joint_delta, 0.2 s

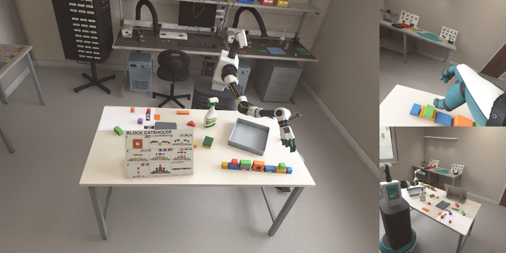R joints 60 55 56 7 -70 56, 505 -790 228, 37 -18 -91, 10 -97 23, 52, tips 15 13 125, 24 80 126, 6 80 126, -10 40 66, -21 39 60. Torso joints 230. Base. Camera -9 -2025 1256, -8 77 -63, 98 19 10

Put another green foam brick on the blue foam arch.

R651470441428464418501t500500500i500500500m500500500r500500500l501500500 B500500500
